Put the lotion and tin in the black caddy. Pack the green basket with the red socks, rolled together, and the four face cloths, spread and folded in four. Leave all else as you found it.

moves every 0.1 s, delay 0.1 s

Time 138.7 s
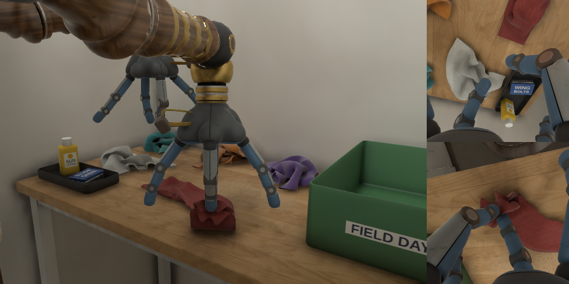C514 R498569405499599486504514599000t500490681i615500677m500509682r384500677e463480319 L460545481500600499548499412040t500530679i646500658m500470679r356500660e388483407

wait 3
R499500501499500500500
R499501503498500500500
R500502506497500500500
R500502508497500500500
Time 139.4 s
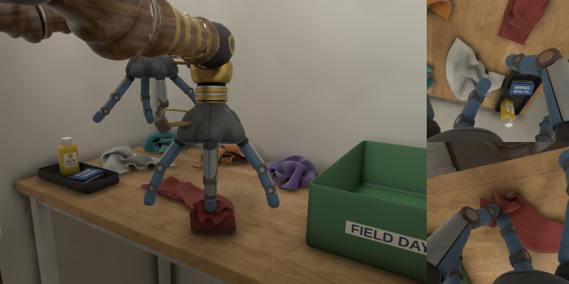C514 R498570406499599485504515599000t500490681i615500677m500509682r384500677e464481321 L460545481500600499548499412040t500530679i646500658m500470679r356500660e388483407

R500502509496500500500
R500503509495500501500
R500503510496500501500
R500504509497500500500
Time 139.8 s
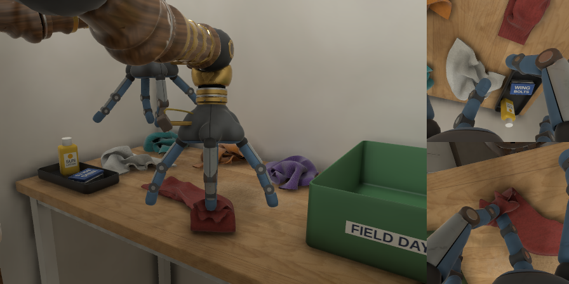C514 R498571409499598479504521598000t500490681i615500677m500509682r384500677e469482328 L460545481500600500548499412040t500530679i646500658m500470679r356500660e388483407

R500505508498500500500
R500506507498500500500
R500507506
R500508506
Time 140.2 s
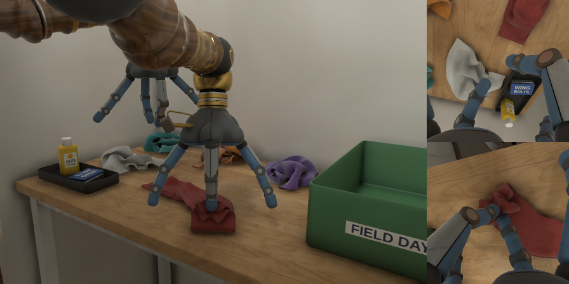C514 R498574414499596473504527596000t500490681i615500677m500509682r384500677e474483334 L460545481500600500548499412040t500530679i646500658m500470679r356500660e387483407

R500508506
R500507505
R500505503
R500503502
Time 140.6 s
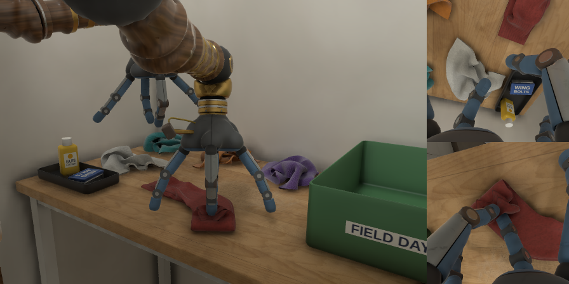C514 R498577417499596473504527596000t500490681i615500677m500509682r384500677e476483337 L460545481500600500548499412040t500530679i646500658m500470679r356500660e387483407

hold
hold
hold
R500500500501500500500
R500500503502500500500t500523484i504500498m500467476r497500498
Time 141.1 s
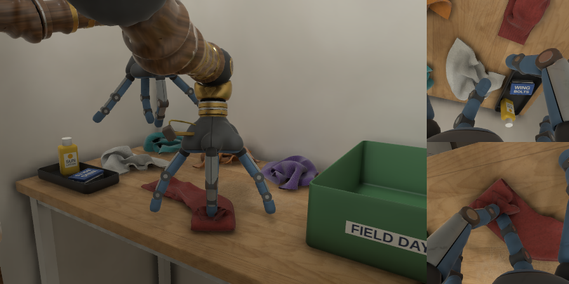C514 R498578417499596473504527596000t500490681i615500677m500509682r384500677e477483338 L460545481500600499548499412040t500530679i646500658m500470679r356500660e387483407

R500500505503500500500t500502495i515500492m500492492r484500491
R500500507504500500500t500486498i526500485m500513496r479500488
R500500507504500500500t500482500i521500487m500522500r479500486
R500500507504500500500t500479500i515500489m500524500r484500488
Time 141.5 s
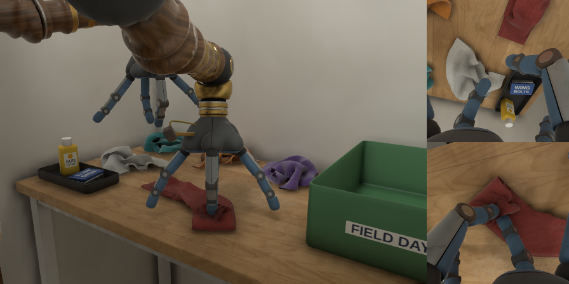C514 R499578419499597476504524597000t500489679i625500672m500509680r375500672e477483338 L460545481500600499548499412040t500530679i646500658m500470679r356500660e387483407

R500500506504500500500t500490500i505500495m500514501
R500500506505500499500t500497500i505500496m500504500r494500495
R500501507505500499500t500501500i505500496r498500498
R499501507504500500500i503500497m500499500
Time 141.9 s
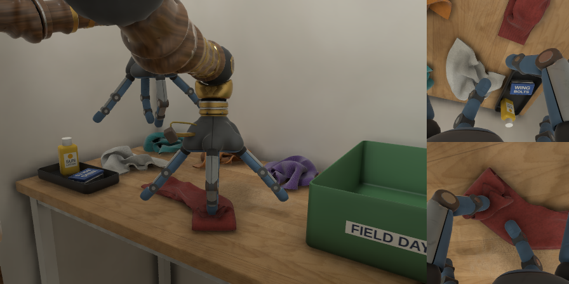C514 R499579424499599483504517599042t500469679i641500662m500531679r355500658e476483337 L460545481500600499548499412040t500530679i646500658m500470679r356500660e387483407

R500500506504500500500t500501500i503500497
R500500506504500500500
R500500506504500500500
R500500507504500500500
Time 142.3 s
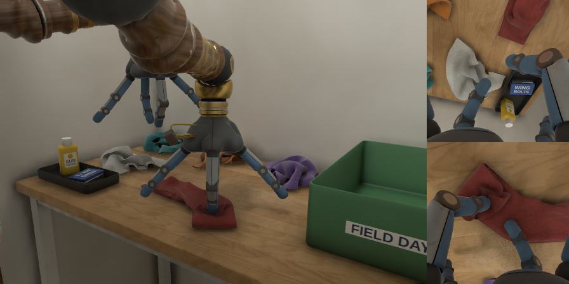C514 R499579427499599489504511599040t500470679i645500658m500530679r354500657e476483336 L460545481500600499548499412040t500530679i646500658m500470679r356500660e387483407

R499500506504500500500
R499500503
hold
hold
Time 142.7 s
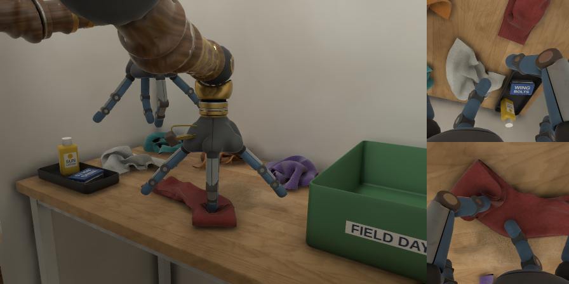C514 R499580430499600494504506600040t500470679i645500658m500530679r354500657e475483336 L460545481500600499548499412040t500530679i646500658m500470679r356500660e387483407

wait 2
R500496499
R500492498
R499488498
R499485497
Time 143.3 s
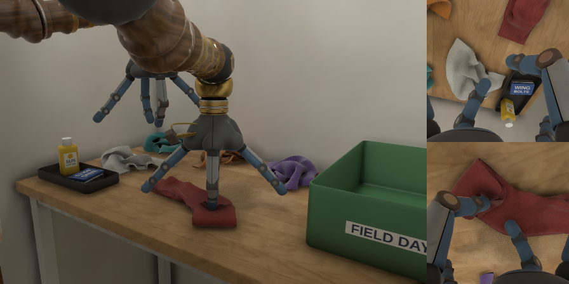C514 R499578430499600494504506600040t500470679i645500658m500530679r354500657e475483335 L460545481500600499548499412040t500530679i646500658m500470679r356500660e387483407

R500484494501500499500
R500485490502500499500
R499488485503500500500
R499491482504500500500
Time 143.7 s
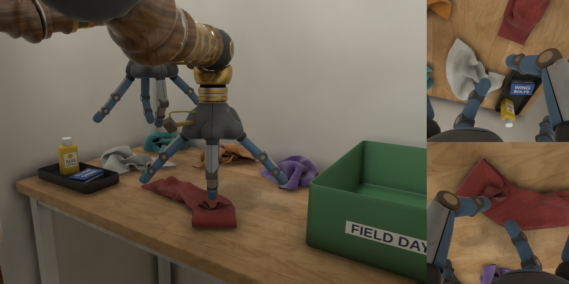C514 R499571427500600496504504600040t500470679i645500658m500530679r354500657e472483331 L460545481500600499548499412040t500530679i646500658m500470679r356500660e387483407

R498493480505500500500e479495479
R499493480505500499500
R499494481504500499500
R499495484504500500500
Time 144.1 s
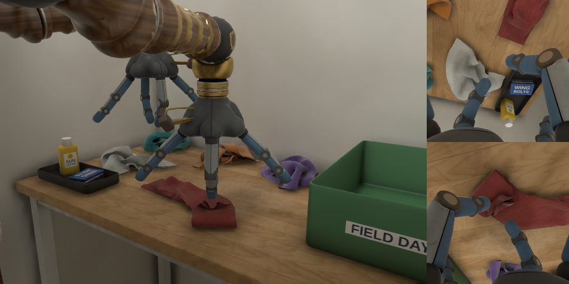C514 R499568419500600503504497600040t500470679i645500658m500530679r354500657e463480321 L460545481500600499548499412040t500530679i646500658m500470679r356500660e387483407

R499496487503500500500
R499497490502500499500
hold
hold
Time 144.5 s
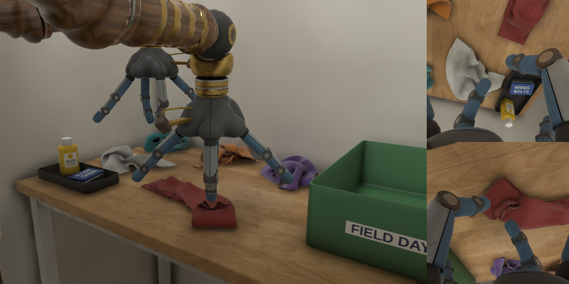C514 R498566414500600508504492600040t500470679i645500658m500530679r354500657e458478314 L460545481500600499548499412040t500530679i646500658m500470679r356500660e388483407

hold
hold
R499502498501500500500t500505500m500494500
R499504497502500500500
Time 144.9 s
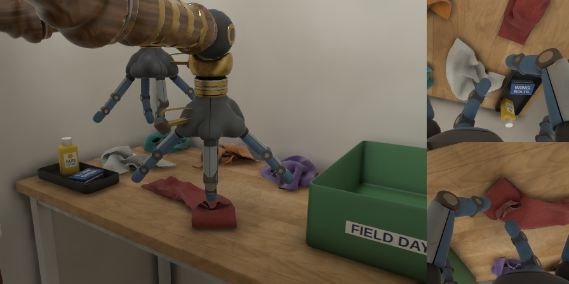C514 R498566414501600508504492600040t500470679i645500658m500530679r354500657e457478314 L460545481500600499548499412040t500530679i646500658m500470679r356500660e388483407

R500507497502500500500t500502500m500498500
R500510496502500500500t500505498i499500501m500492497r502500502
R500511496503500500500t500502500i501500500m500499500r499500500
R500512496504500500500t500503499i499500501m500495498r501500501
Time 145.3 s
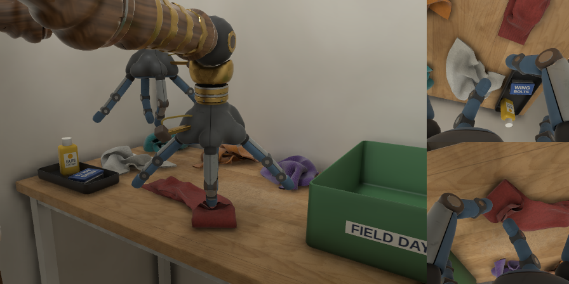C514 R499569413500599511504489599029t500475678i645500658m500524679r354500658e456477312 L460545481500600499548499412040t500530679i646500658m500470679r356500660e388483407

R500513495504500500500t500499501i500500499m500502501r500500499
R500512495503500499500r499500499
R499512497502500499500i504500496r495500496
R499513498i503500497
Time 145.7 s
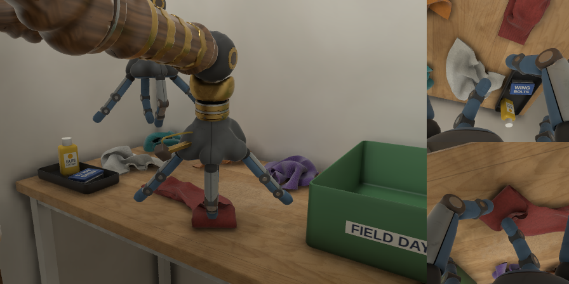C514 R499575411501599516504484599027t500477679i642500661m500523678r358500661e455476310 L460545481500600499548499412040t500530679i646500658m500470679r356500660e388483407

R500512499501500500500i503500497r498500498
R500510499
R500507499i503500497
R499505499i506500495
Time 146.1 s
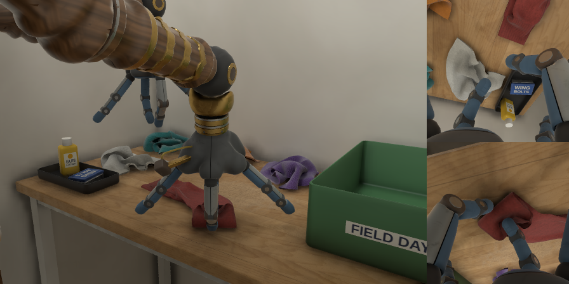C514 R499580411501599517504483599028t500476679i640500662m500524679r354500657e456477311 L460545481500600499548499412040t500530679i646500658m500470679r356500660e388483407

R499503499
Ri505500496
Ri503500497
hold
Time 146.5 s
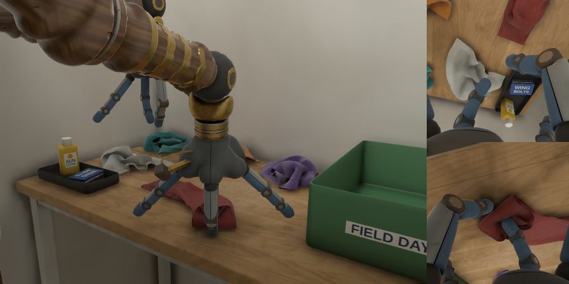C514 R499582411501599517504483598027t500477679i644500659m500523679r354500657e456477311 L460545481500600499548499412040t500530679i646500658m500470679r356500660e388483407

hold
R500501501t500502500m500499500
Rt500505500m500496500
R500501501
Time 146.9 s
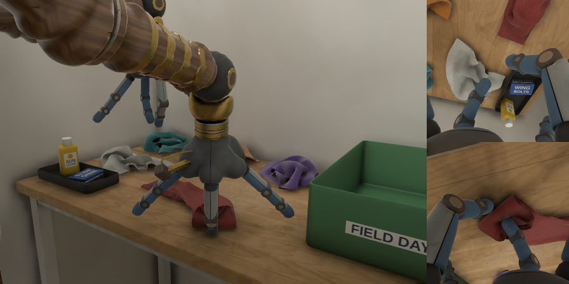C514 R499582411501599517504483598026t500477679i646500657m500523678r354500657e456477311 L460545481500600499548499412040t500530679i646500658m500470679r356500660e388483407

R500501502t500505500m500496500
Rt500505500m500496500
R499501501t500505500m500497501
R499501501t500505500m500497501
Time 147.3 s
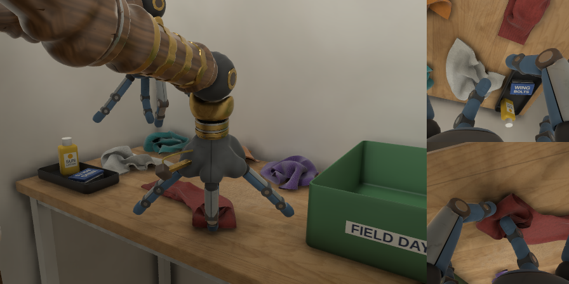C514 R499582412501599517504483598015t500484679i646500657m500518678r354500657e457477312 L460545481500600499548499412040t500530679i646500658m500470679r356500660e388483407

Rt500505500m500496501
R499502500t500505500m500496501
R499502501t500506499m500501500
Rt500507499m500502500
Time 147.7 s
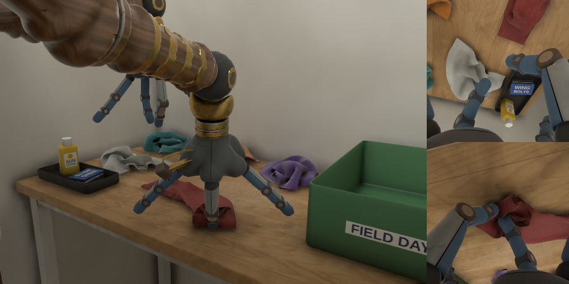C514 R499582413501598517504483598005t500489680i646500657m500514679r354500657e457477312 L460545481500600499548499412040t500530679i646500658m500470679r356500660e388483407

Rt500507499
Rt500507500
R499502499t500510495i497500503m500489494r503500502
Rt500518487i493500506m500476485r507500506
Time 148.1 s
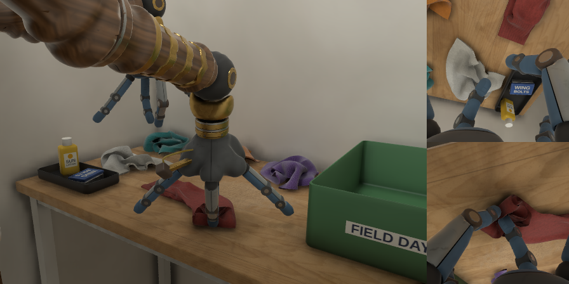C514 R499582413501599517504483598001t500494681i646500657m500515678r354500657e457477312 L460545481500600499548499412040t500530679i646500658m500470679r356500660e388483407

Rt500524481i493500506m500466477r508500506
Rt500524482i492500506r508500506
Ri492500506m500469479r508500506
Ri492500506r508500505
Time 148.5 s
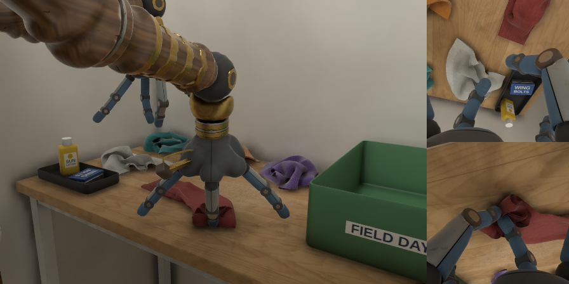C514 R499582414501599517504483598000t500494680i639500664m500512677r362500664e457478312 L460545481500600499548499412040t500530679i646500658m500470679r356500660e388483407

Ri492500505r508500505
R499500499499500500500i492500505r508500505
R499498500498499500500i492500505r508500505
R499495502497498500500i492500505r509500505
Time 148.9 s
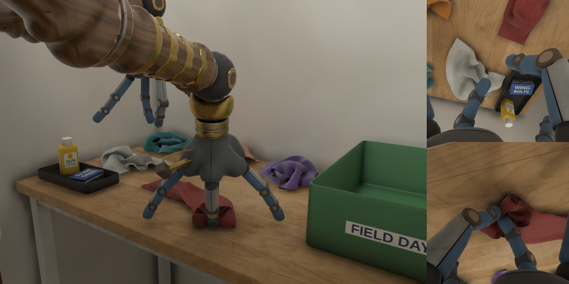C514 R499582414501599517504483599000t500494680i629500671m500512677r372500670e457478313 L460545481500600499548499412040t500530679i646500658m500470679r356500660e388483407

R499493503496498500500i493500504r509500504
R499492504496498500500i496500502r507500503
R499490504496498500500r504500502
R498490504496498500500i498500500
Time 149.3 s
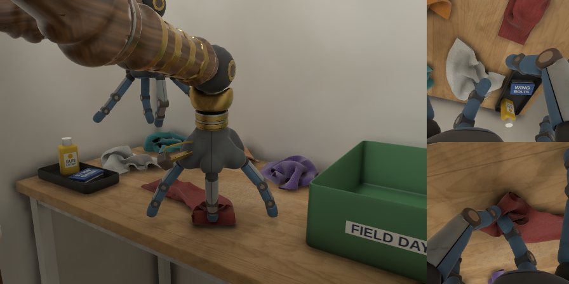C514 R499579415500599512501488599000t500494680i620500675m500512677r383500676e459479315 L460545481500600499548499412040t500530679i646500658m500470679r356500660e388483407

R498491504496497500500
R499492505495497500500i497500501
R499493506495497500500i497500501
R498495507496496500500
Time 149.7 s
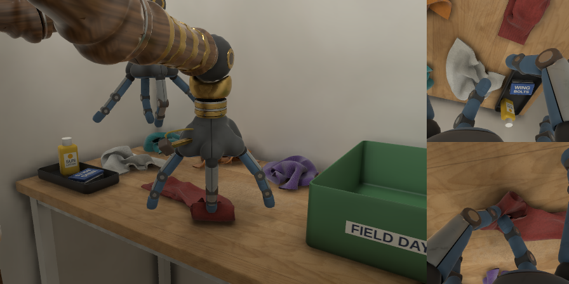C514 R498575417500600505497495600000t500494680i618500676m500512677r384500677e462480318 L460545481500600500548499412040t500530679i646500658m500470679r356500660e388483407

R497496508497496500500
R497496509497496500500
R498495508496496500500
R498496508496496500500
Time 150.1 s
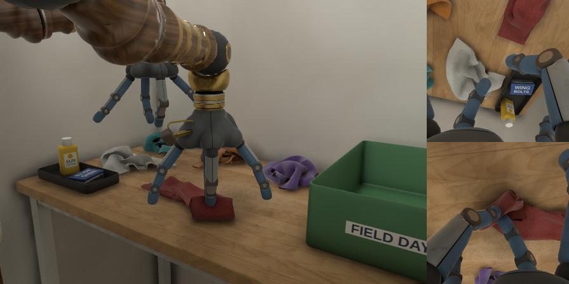C514 R497573421501600500491500600000t500494680i615500677m500512677r384500677e466481323 L460545481500600500548499412040t500530679i646500658m500470679r356500660e387483407

R497496509497496500500
R497496508497497500500
R498496508496497500500
R498496507497496500500
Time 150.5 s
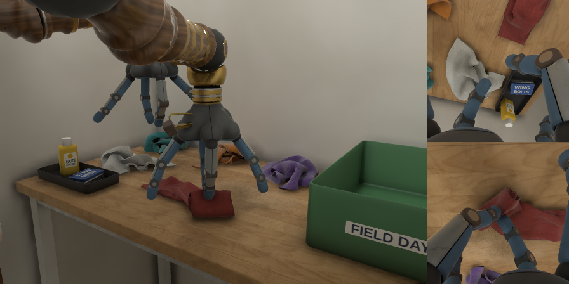C514 R496572424501600494485506599000t500494680i615500677m500512677r384500677e470482329 L460545481500600499548499412040t500530679i646500658m500470679r356500660e387483407

R498496507497497500500
R498498505498498500500
R499498503499498500500
hold
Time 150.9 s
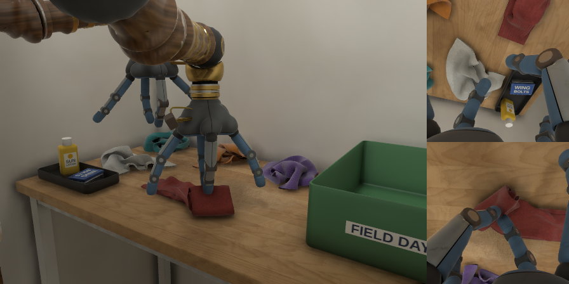C514 R496571427502599490481510598000t500494680i615500677m500512677r384500677e474483334 L460545481500600499548499412040t500530679i646500658m500470679r356500660e387483407

R499499500
hold
hold
R499500501499499500500
R499500503
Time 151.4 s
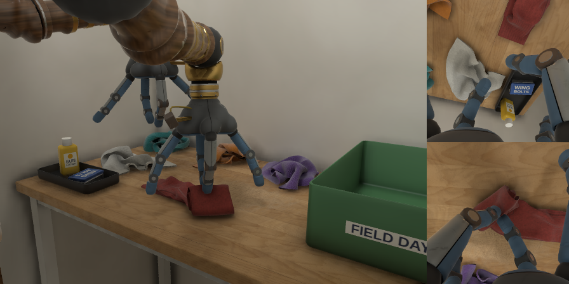C514 R495570428502599490480511597000t500494680i615500677m500512677r384500677e474483334 L460545481500600499548499412040t500530679i646500658m500470679r356500660e387483407

R499500504498498499500
R498501505497497499500
R498502506497497499500
R498502507497496499500
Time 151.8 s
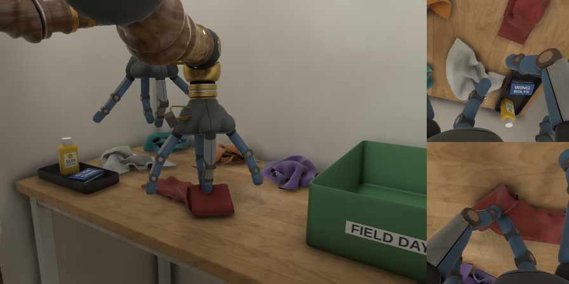C514 R495571430503599486477514596000t500494680i615500677m500512677r384500677e477483338 L460545481500600499548499412040t500530679i646500658m500470679r356500660e387483407

R497501508496496499500
R497501508496497499500
R497502507497497499500
R498502508497496499500
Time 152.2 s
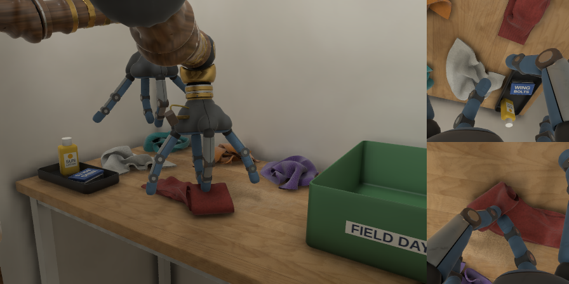C514 R494572433506598481472520594000t500494680i615500677m500512677r384500677e481483345 L460545481500600500548499412040t500530679i646500658m500470679r356500660e387483407

R498501508497496499500
R498502507497496499500
R497504507497496499500
R497505507496496499500
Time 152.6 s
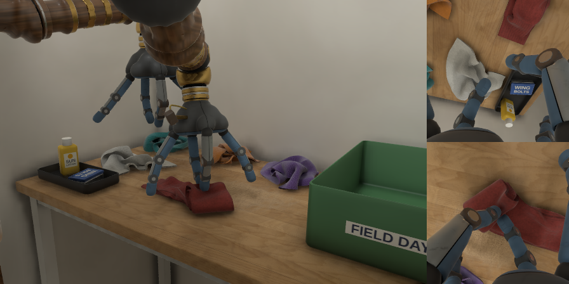C514 R493573437509597476467525591000t500494680i615500677m500512677r384500677e484482352 L460545481500600500548499412040t500530679i646500658m500470679r356500660e387483407

R498506507497497499500
R498507507497497499500
R498504503
hold
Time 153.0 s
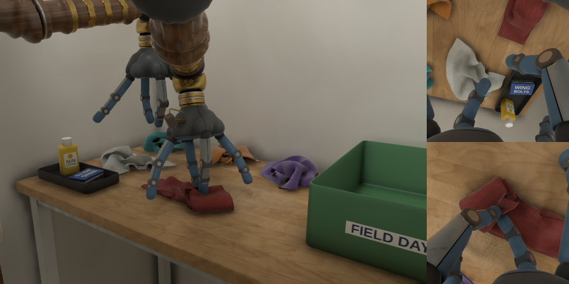C514 R492576440512595471462531587000t500494680i615500677m500512677r384500677e488481360 L460545481500600500548499412040t500530679i646500658m500470679r356500660e387483407

hold
hold
R500500499
hold
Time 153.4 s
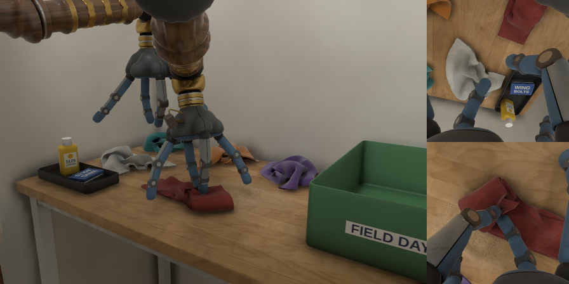C514 R492576440512595471462531587000t500494680i615500677m500512677r384500677e488481360 L460545481500600500548499412040t500530679i646500658m500470679r356500660e387483407

Rt500524483i501500500
R499499501502500501500t500514488i508500496m500480486r492500496
R498499502504500501500t500495497i520500489m500500497r480500489
R498499502504500502500t500483501i522500487m500515502r478500487
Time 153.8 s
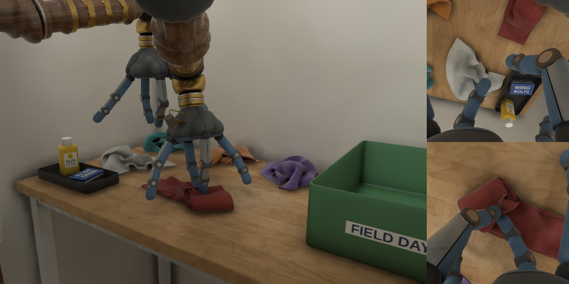C514 R492576441512595472462530587000t500493679i617500676m500511677r383500676e488481360 L460545481500600499548499412040t500530679i646500658m500470679r356500660e387483407

R498499502504499502500t500480501i521500486m500519504r481500487
R499499503504499502500t500484501i513500490m500516504r487500490
R499499503505500502500t500494499m500507501
R498499502505501501500m500501500
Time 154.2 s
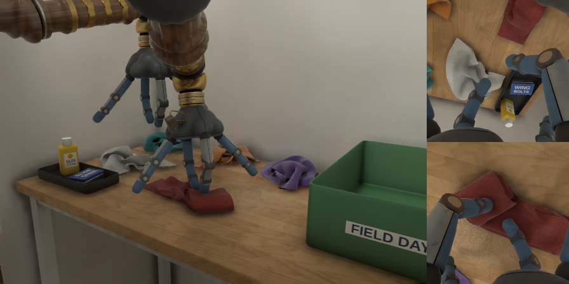C514 R491576442509597477460524589030t500475679i642500661m500525678r360500662e486481357 L460545481500600499548499412040t500530679i646500658m500470679r356500660e387483407

R498499501504500501500i503500498
R499499503504500502500
R498499503504500502500i502500498
R498499502504500502500
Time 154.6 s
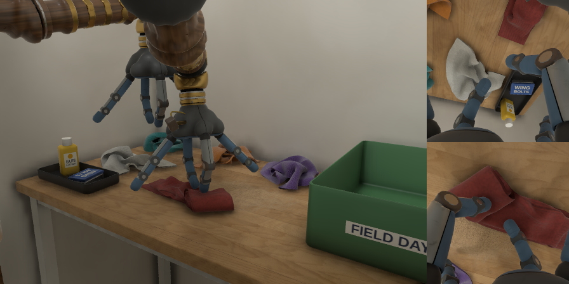C514 R491576444506599485460517590036t500472678i645500658m500528679r354500658e485482354 L460545481500600499548499412040t500530679i646500658m500470679r356500660e387483407

R498499502504500502500
R499499501503500501500
hold
R500500499
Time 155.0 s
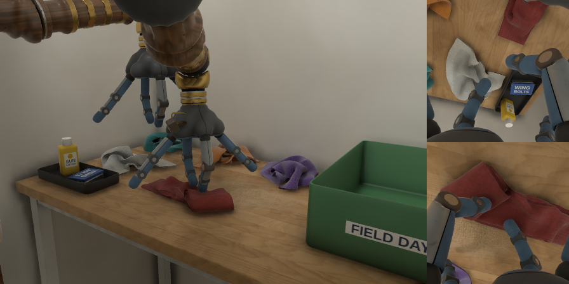C514 R490576446504599490460511591036t500472678i646500657m500528679r354500658e484482351 L460545481500600499548499412040t500530679i646500658m500470679r356500660e387483407

hold
hold
hold
R499495499
R499491500
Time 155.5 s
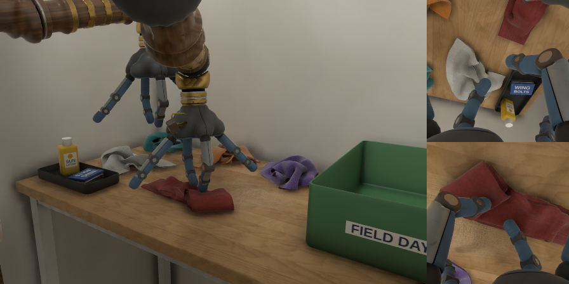C514 R490576446504599490460511591036t500472678i646500657m500528679r354500658e484482351 L460545481500600499548499412040t500530679i646500658m500470679r356500660e387483407

R500486501
R500483500
R500482497501500500500
R502483493502500501500
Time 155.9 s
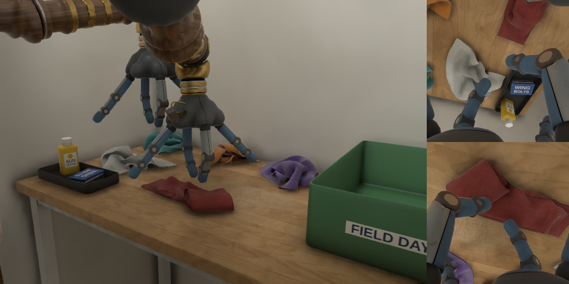C514 R490569446504599491460510591036t500472678i646500657m500528679r354500658e484482350 L460545481500600499548499412040t500530679i646500658m500470679r356500660e387483407

R505487487504500502500
R508492481506500503500
R509495478508500503500
R510496477508500503500
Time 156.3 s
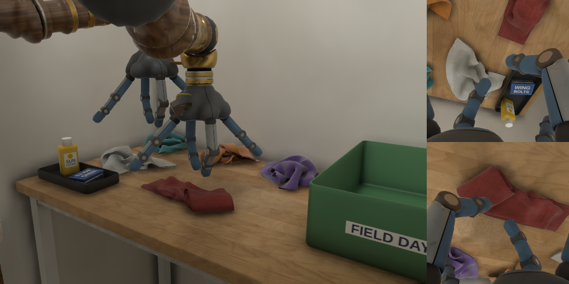C514 R493564440500600498460501591036t500472678i646500657m500528679r354500658e478483341 L460545481500600499548499412040t500530679i646500658m500470679r356500660e387483407

R509496478507500502500
R508497481506500502500
R506498486504501502500
R504498490503501501500e489498491
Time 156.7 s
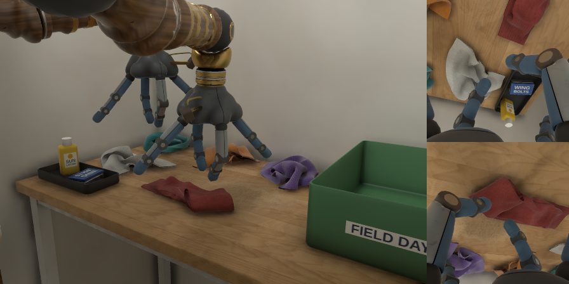C514 R496563432496600509460490591036t500472678i646500657m500528679r354500658e470482327 L460545481500600499548499412040t500530679i646500658m500470679r356500660e387483407

R502499494502500500500
hold
hold
R498501502499501500500t500502500m500497500
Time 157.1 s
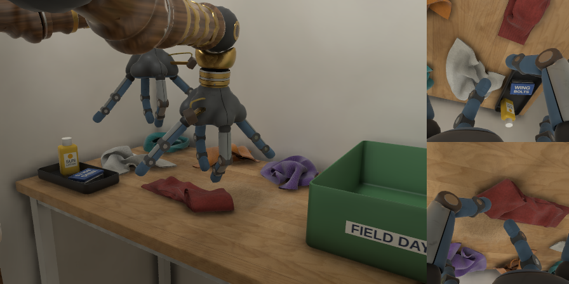C514 R497563430495599511460488591036t500472678i646500657m500528679r354500658e467481324 L460545481500600499548499412040t500530679i646500658m500470679r356500660e388483407

R497502504498502499500t500504500m500495500
R497504506496504499500
R497505507495505499500t500500501m500498499
R497506509495505499500t500504498i497500503m500493496r501500501
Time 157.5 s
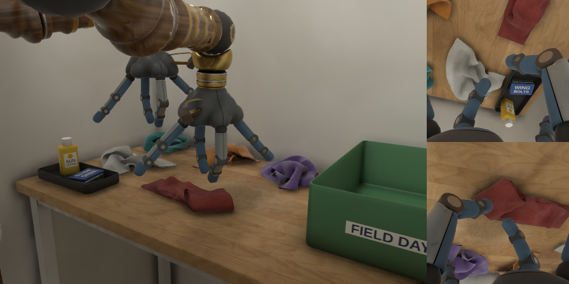C514 R496564432497600507464492593028t500476678i646500657m500523679r354500658e469482327 L460545481500600500548499412040t500530679i646500658m500470679r356500660e387483407

R496507510495506498500t500502500i499500500m500499500r500500499
R496507511495506498500t500503499i499500501m500497499r501500500
R496507510495506498500t500505497i497500503m500492496r503500502
R496507510494506499500t500500501i503500497m500502501r497500497
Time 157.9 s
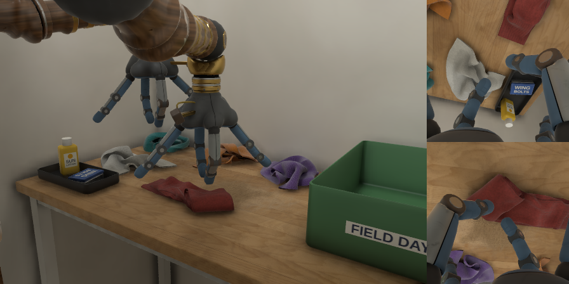C514 R495567436499600500472500596023t500478678i643500660m500521678r357500661e474483335 L460545481500600500548499412040t500530679i646500658m500470679r356500660e387483407

R496507511494506499500t500501500i502500498m500499500r495500496
R496506511495506499500t500503499i498500501m500496499r497500498
R497507510495506498500t500498501i502500498m500504502r495500496
R497509507496505499500r496500496
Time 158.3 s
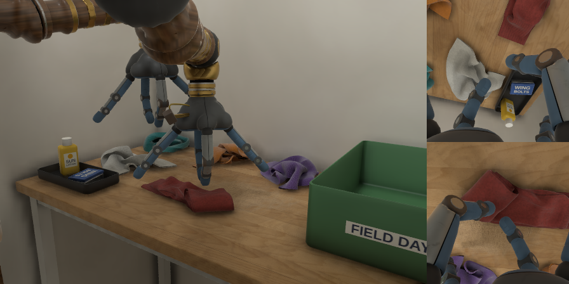C514 R493571442502599490483510598015t500481677i643500660m500516676r358500661e481483345 L460545481500600500548499412040t500530679i646500658m500470679r356500660e387483407

R498512505497503500500
R499513502499501500500r497500497
R500513500r495500496
R500511499
